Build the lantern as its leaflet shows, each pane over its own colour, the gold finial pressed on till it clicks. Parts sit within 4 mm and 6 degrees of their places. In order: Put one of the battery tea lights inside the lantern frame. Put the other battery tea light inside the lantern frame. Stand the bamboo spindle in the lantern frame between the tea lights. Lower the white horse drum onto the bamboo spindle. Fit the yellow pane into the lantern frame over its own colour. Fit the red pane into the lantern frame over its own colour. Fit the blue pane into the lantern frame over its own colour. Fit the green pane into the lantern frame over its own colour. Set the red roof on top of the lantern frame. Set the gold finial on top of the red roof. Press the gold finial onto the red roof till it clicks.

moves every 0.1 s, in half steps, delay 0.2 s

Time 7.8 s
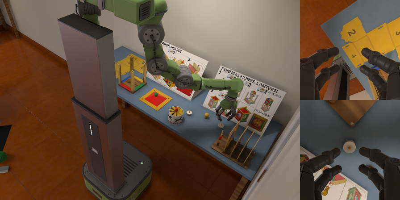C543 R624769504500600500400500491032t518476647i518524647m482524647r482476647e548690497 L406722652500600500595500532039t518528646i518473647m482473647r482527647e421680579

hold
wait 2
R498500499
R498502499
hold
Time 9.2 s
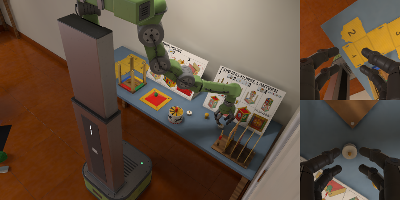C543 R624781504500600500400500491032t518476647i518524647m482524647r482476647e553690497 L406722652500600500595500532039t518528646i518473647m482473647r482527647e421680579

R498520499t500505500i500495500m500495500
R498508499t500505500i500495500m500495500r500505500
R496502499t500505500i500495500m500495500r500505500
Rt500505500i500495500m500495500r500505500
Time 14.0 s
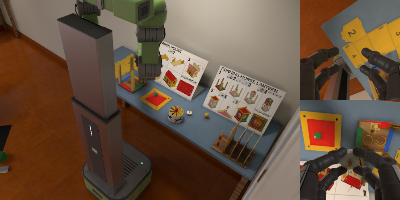C543 R492738590501600500419501558009t519488645i518513646m482512645r482487645e500694518 L406722652500600500595500532039t518528646i518473647m482473647r482527647e421680579

R459486519501506502500i502486494m502488495r502514494
R481492507i502486494m502488495r502514494
Ri502486494m502488495r502514494
R501498496502500501500i502486494m502488495r502514494
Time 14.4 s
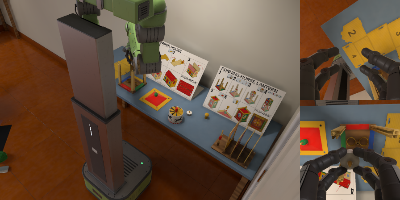C543 R480734596501600499423501564009t519488645i518513646m482512645r482487645e497692524 L406722652500600500595500532039t518528646i518473647m482473647r482527647e421680579

Ri502486494m502488495r502514494
R501502498i502486494m502488495r502514494
R502514501i502486494m502488495r502514494
R507530504i502486494m503488495r502514494
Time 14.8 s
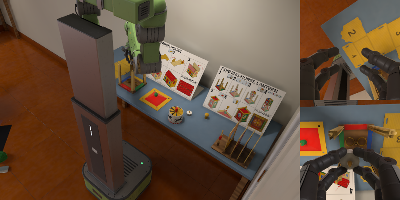C543 R479734596500600500423500564009t519488645i518513646m482512645r482487645e497692524 L406722652500600500595500532039t518528646i518473647m482473647r482527647e421680579

R512554508i503486494m503488495r503514494
R516574511i503486494m503488495r503514494
R516586511i503486494m503488495r503514494
R514594508i503486495m503488496r503514494
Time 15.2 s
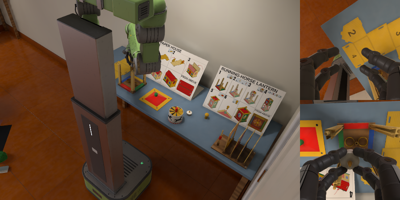C543 R481744598501600500423501564009t519488645i518513646m482512645r482487645e497696524 L406722652500600500595500532039t518528646i518473647m482473647r482527647e421680579

R509596505i503486495m503488496r503514494
R504596501i503486494m503488495r503514494
R502588499t498508497i503486494m503487495r503514494
R503576497i503486494m503487495r503514494
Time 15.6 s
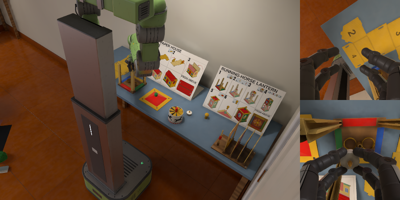C543 R483762600501600499423501564009t519488645i518513646m482513646r482487645e498699525 L406722652500600500595500532039t518528646i518473647m482473647r482527647e421680579

R501554496i503486494m503488495r503514494
R501534496i503487494m503488494r503514494
R501522498i503487494m503488494r503514494
R501518498i503487494m503488495r503514494
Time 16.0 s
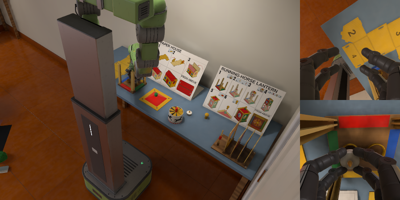C543 R483779600501600499423501564009t519487646i518513646m482513646r482487645e498700526 L406722652500600500595500532039t518528646i518473647m482473647r482527647e421680579

Ri503487494m503488495r503514494
R501502498i503487494m503488495r503514494
Ri503487494m503488495r503514494
Ri503487494m503488495r503514494
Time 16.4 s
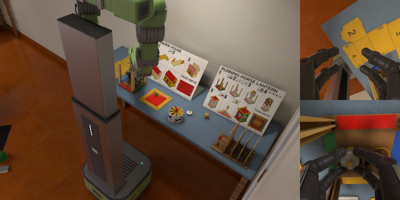C543 R483783601500600500423500564009t519487646i518513646m482513645r482487645e498700527 L406722652500600500595500532039t518528646i518473647m482473647r482527647e421680579

Ri503487495m503488495r503514494
Ri503487495m503488495r503514494
Ri503487495m503488495r503514494
Ri503487494m503488495r503514494
Ri503486494m503488495r503514494
Ri503486494m503488495r503514494
Ri503487495m503488495r503514494
Ri503487495m503488495r503514494
R501498496t499505498i502493498m502494498r502507497
Rt500501500i500499500m500499500r500500501
R501496498t500499500i500501500m500501500r500499500
Rt500498500i500501500m500501500r500499500
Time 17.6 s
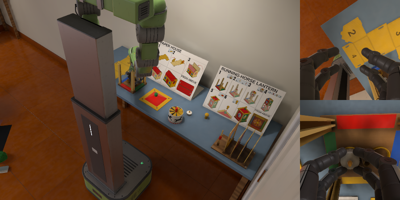C543 R483783600500600500423500564010t519487646i518514646m482513646r482487645e498700527 L406722652500600500595500532039t518528646i518473647m482473647r482527647e421680579

Rt500497499i500502499m500502499r500498499
Rt499497500i500503500m500503500r500497500
Rt499492500i500508500m500508500r500492500
Rt499491501i500509501m500509501r500491501
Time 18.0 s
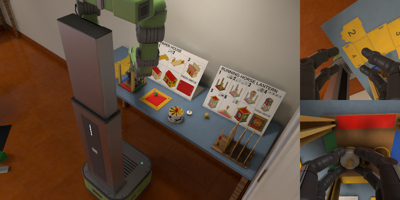C543 R483782601500600500423500564015t519484646i518516646m482515646r482484646e498700527 L406722652500600500595500532039t518528646i518473647m482473647r482527647e421680579

Rt500493501
Rt500498500i500502500m500503500r500498500
R501490496t500501500m500500501
R501472496i500499500m500499500r500501500
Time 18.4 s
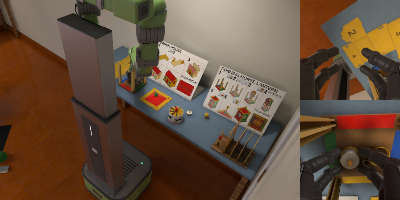C543 R483782601500600500423500564032t518476646i518524647m482524646r482476646e498700527 L406722652500600500595500532039t518528646i518473647m482473647r482527647e421680579

R501448498t500499500i500501500m500501500r500499500
R501420498
R499402498
R499394498
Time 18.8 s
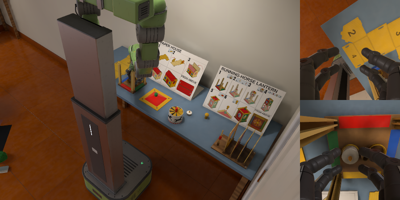C543 R484774600500600500423500564031t518476646i518524646m482524646r482476646e498700525 L406722652500600500595500532039t518528646i518473647m482473647r482527647e421680579

R504396495
R511404491
R524422482
R543444469e514484481
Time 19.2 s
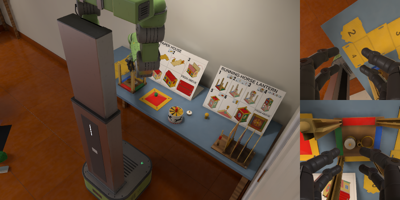C543 R484752600500600501423499564033t518475646i518525646m482525646r482475646e499697524 L406722652500600500595500532039t518528646i518473647m482473647r482527647e421680579

R563470456
R581492445
R589510441
R590522441
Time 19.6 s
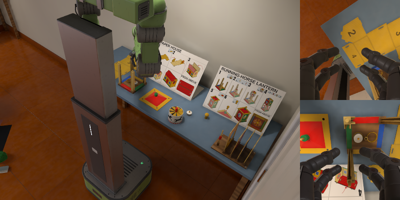C543 R493741594500600501423499564033t518475646i518525646m482525646r482475646e501696519 L406722652500600500595500532039t518528646i518473647m482473647r482527647e421680579

R592530444
R589532445
R589532445
R591532446
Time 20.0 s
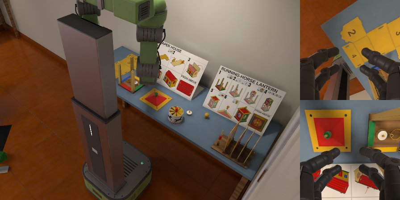C543 R515746581500600501423499564033t518475646i518525646m482525646r482475646e506699504 L406722652500600500595500532039t518528646i518473647m482473647r482527647e421680579

R591532446
R592532444
R590530441
R589528441
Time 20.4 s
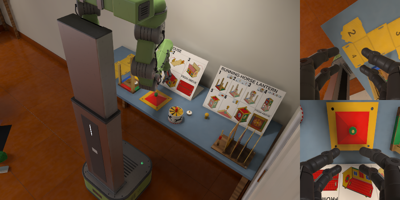C543 R532752571499600501423499564033t518475646i518525646m482525646r482475646e506700498 L406722652500600500595500532039t518528646i518473647m482473647r482527647e421680579

R584528435
R579528430
R574530426
R571532421
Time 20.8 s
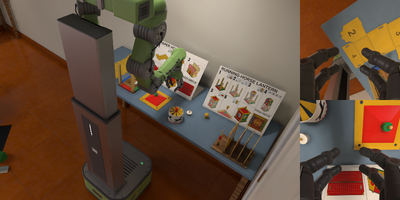C543 R551759558500600501423499564033t518475646i518525646m482525646r482475646e506701495 L406722652500600500595500532039t518528646i518473647m482473647r482527647e421680579

R569530420
R566530426
R554526437
R538518455
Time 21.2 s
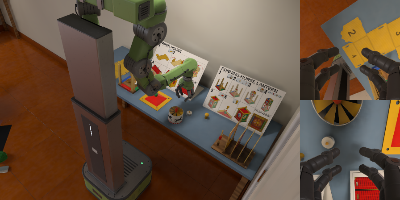C543 R569766539500600501423499564033t518475646i518525646m482525646r482475646e507702494 L406722652500600500595500532039t518528646i518473647m482473647r482527647e421680579

R523510473
R508504488
hold
hold
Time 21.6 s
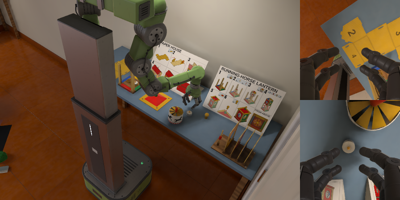C543 R576770531500600501423499564033t518475646i518525646m482525646r482475646e508702495 L406722652500600500595500532039t518528646i518473647m482473647r482527647e421680579

hold
hold
R501512498
R501528498
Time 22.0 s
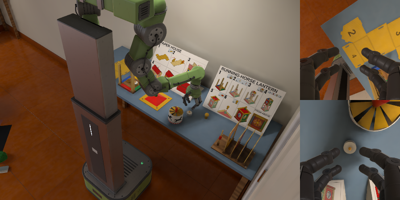C543 R576770531500600500423500564033t518475646i518525646m482525646r482475646e508702495 L406722652500600500595500532039t518528646i518473647m482473647r482527647e421680579

R501546498
R501558498500500500500
R501554498
R500544500t500502500i500498500m500498500r500502500
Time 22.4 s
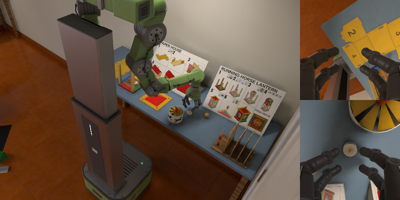C543 R577776531500600500423500564033t518475646i518525646m482525646r482475646e509703495 L406722652500600500595500532039t518528646i518473647m482473647r482527647e421680579

R498532499t500504500i500495500m500495500r500504500
R499522498t500504500r500504500
Rt500504500i500495500m500495500r500504500
R499502498t500504500i500495500m500495500r500504500
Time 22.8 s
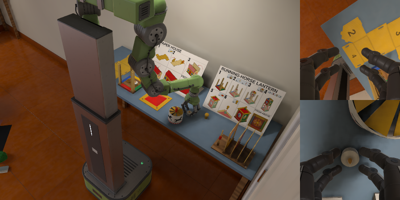C543 R577786531500600500423500564030t518477646i518523646m482523646r482477646e510705496 L406722652500600500595500532039t518528646i518473647m482473647r482527647e421680579

Rt500504500i500495500m500495500r500504500
Rt500504500i500495500m500495500r500504500
Rt500504500i500495500m500495500r500504500
R501496498t500499500i500499500m500501500r500501500
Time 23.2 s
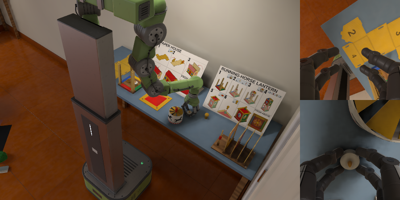C543 R576788531500600500423500564019t518482646i518517646m482517646r482482646e511705496 L406722652500600500595500532039t518528646i518473647m482473647r482527647e421680579

R501486498t500503499i500494498m500494498r500506498
R501474498t500508497i500488495m500488495r500512495
R500458500t500512495i500484493m500483493r500516493
R498448499
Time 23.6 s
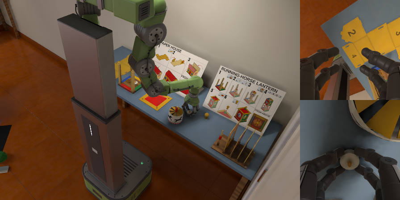C543 R577786531500600500423500564015t518484646i518514647m482515646r482483646e510705496 L406722652500600500595500532039t518528646i518473647m482473647r482527647e421680579

R499450498m500488495r500512496
R499462498
R500480500
Rm500490496
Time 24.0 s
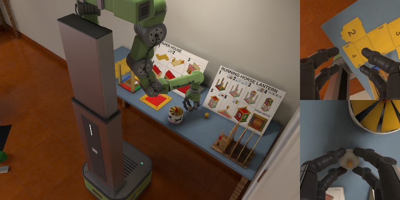C543 R577776531501600500423500564012t519486646i518513646m482511645r482487645e509704495 L406722652500600500595500532039t518528646i518473647m482473647r482527647e421680579

R501500498
hold
R498498499
R487494509
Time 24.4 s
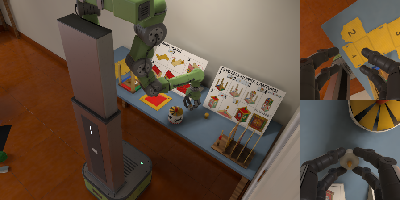C543 R577774531500600500423500564012t519486646i518513646m482511645r482487645e509703495 L406722652500600500595500532039t518528646i518473647m482473647r482527647e421680579

R474488524
R456478543
R441472560
R432472567
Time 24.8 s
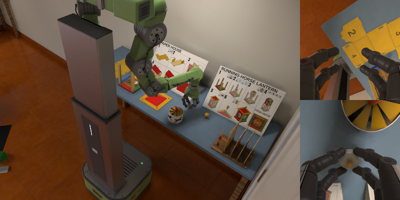C543 R574773534500600500423500564012t519486646i518513646m482511645r482487645e507703495 L406722652500600500595500532039t518528646i518473647m482473647r482527647e421680579

R429470571
R425470572i501485493m501490496r501511495
R423470569
R421470564
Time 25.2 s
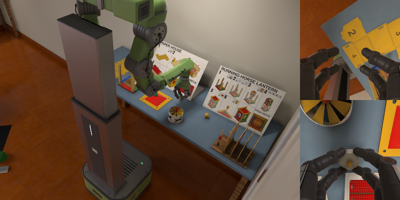C543 R560766548501600499423501564012t519486646i518513646m482511645r482487645e505703494 L406722652500600500595500532039t518528646i518473647m482473647r482527647e421680579

R418470559
R413470555e502490513
R410470550
R409470548
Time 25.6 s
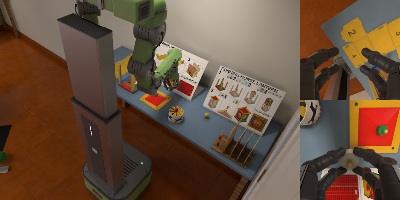C543 R540759565501600500423501564012t519486646i518513646m482511645r482487645e506701496 L406722652500600500595500532039t518528646i518473647m482473647r482527647e421680579

R409470548
R409468548
R411466549
R411466549
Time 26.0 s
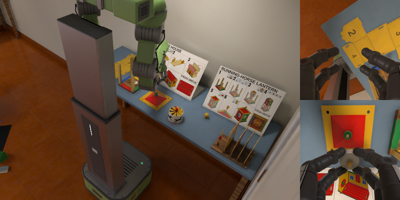C543 R519753576501600500423501564012t519486646i518513646m482511645r482487645e506700501 L406722652500600500595500532039t518528646i518473647m482473647r482527647e421680579

R411468549
R412468551
R412466551i501485493m501490496r501511496
R412466551i501485493m501490496r501511496
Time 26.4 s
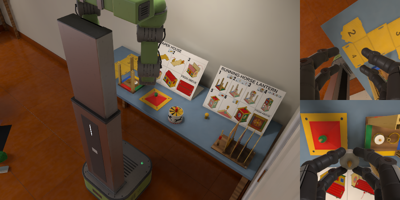C543 R502747585501600500423501564012t519486646i518513646m482511645r482487645e504698510 L406722652500600500595500532039t518528646i518473647m482473647r482527647e421680579

R414466552i501485493m501490496r501511496
R418466551i501485493m501491496r501511495
R426470545i501485493m501491496r501511495
R444476534i501485494m501491497r501511496
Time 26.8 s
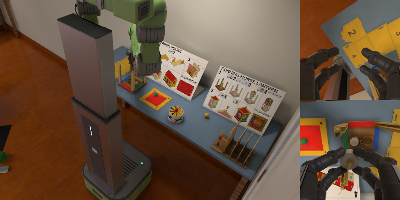C543 R482740597501600500423501564012t519486646i518513646m482511645r482487645e498694524 L406722652500600500595500532039t518528646i518473647m482473647r482527647e421680579

R463484520i501485494m502490497r502511496
R483492508i502485493m502490496r502511496
Ri502484493m502490496r502511496
Ri502485494m502490496r502511496
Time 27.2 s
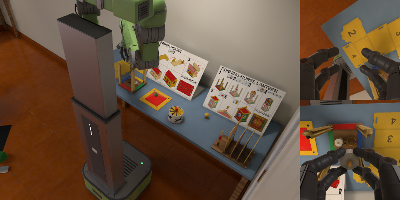C543 R469735606501600500423501564012t519486645i518513646m482511646r482487645e491689534 L406722652500600500595500532039t518528646i518473647m482473647r482527647e421680579

Ri502484493m502490496r502511496
R501500498i502484493m502490496r502511495
R502512501t498510496i502484493m502490496r502511495
R505530504i502485494m502490496r502511496
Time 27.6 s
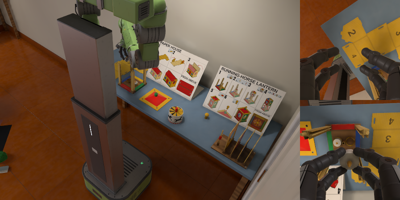C543 R469734606500600500423500564012t519486646i518513646m482511645r482487645e491689534 L406722652500600500595500532039t518528646i518473647m482473647r482527647e421680579

R510554507i502485494m502490496r502511496
R514574510i502484493m502490496r502510496
R513588512i502484493m502490496r502511496
R514594510i502484493m502490496r502511496
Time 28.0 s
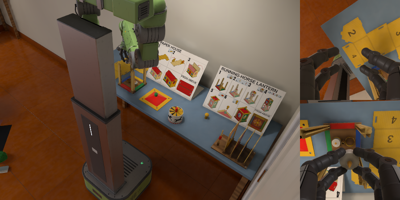C543 R470742607500600500423501564012t518485646i518513646m482512646r482487645e492691534 L406722652500600500595500532039t518528646i518473647m482473647r482527647e421680579

R509596505i502484493m502490496r502511496
R504596501i502484493m502490496r502511496
R501586498i502484493m502490496r502511496
R501574496i502484494m502490496r502511496
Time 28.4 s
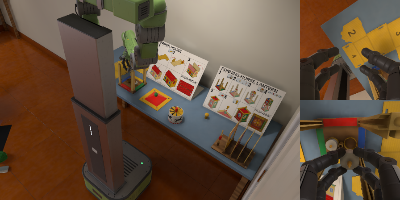C543 R472765610501600499423501564012t518485646i518513646m482512646r482487645e492694537 L406722652500600500595500532039t518528646i518473647m482473647r482527647e421680579

R501554496i502484493m502490495r502511495
R501534496i502484493m502489495r502511495
R501522498i502484493m502489496r502511496
R499518498i502484493m502490496r502510496
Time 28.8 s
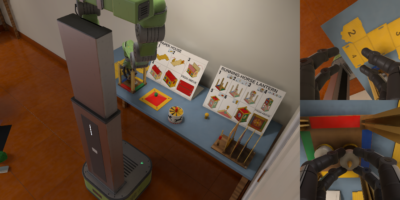C543 R472779610500600499423501564012t518485646i518513646m482512646r482487645e492693539 L406722652500600500595500532039t518528646i518473647m482473647r482527647e421680579

R501510498i502484493m502490496r502510496
Ri502485493m502489495r502510496
Ri502485494m502489496r502510496
Ri502485494m502489496r502511496
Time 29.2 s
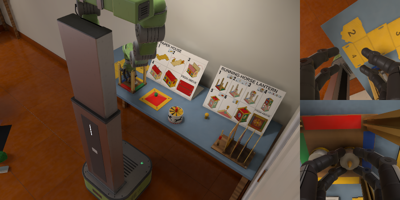C543 R472783610500600500423500564012t518485646i518513646m482512646r482487645e491693540 L406722652500600500595500532039t518528646i518473647m482473647r482527647e421680579

Rt500507497i501488495m502492497r501508497
R499498496t500502499i501496499m501497499r501503499
R499496496t500499500i500501500m500501500r500499500
Rt500499500i500501500r500499500
Rt500498500i500502500m500502500r500498500
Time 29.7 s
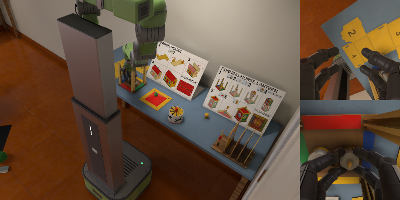C543 R472783610500600500423500564013t519484646i518514646m482513646r482486646e491693540 L406722652500600500595500532039t518528646i518473647m482473647r482527647e421680579

R501498498t500498500i500502500m500503500r500498500
Rt499495500i500506500m500508500r500494500
Rt499493500i500507500m500509500r500493500
Rt500495500i500506500
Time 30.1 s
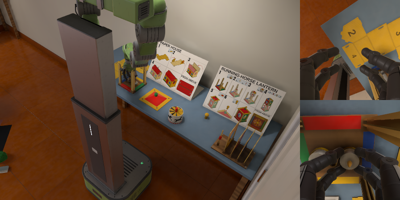C543 R472783610500600500423500564018t519482646i518516646m482515646r482484646e491693540 L406722652500600500595500532039t518528646i518473647m482473647r482527647e421680579

R501496498t500498501r500497501
R501480498m500501501
R501460496t500501501i500498501m500498501r500501501
R501434496t500502499i500497499m500497499r500503499
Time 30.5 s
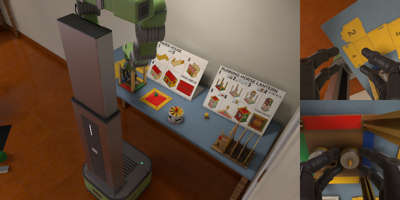C543 R472782610500600500423500564030t518476646i518523646m482523646r482477646e491693540 L406722652500600500595500532039t518528646i518473647m482473647r482527647e421680579

R499410498t500509497i500487496m500487496r500513496
R499396498t500503499i500497499m500497499r500503499
R501394496t500507498i500491497m500491497r500509497
R506396493t500497501i500505502m500505502r500495502
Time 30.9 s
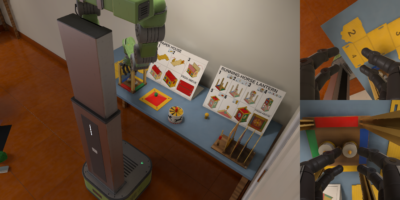C543 R472769610500600501423500564023t518480646i518519645m482519645r482481646e493694536 L406722652500600500595500532039t518528646i518473647m482473647r482527647e421680579

R514402488498504499500t500498502
R533420474498510499500
R553440462498516499500
R573462451498522499500e529500459
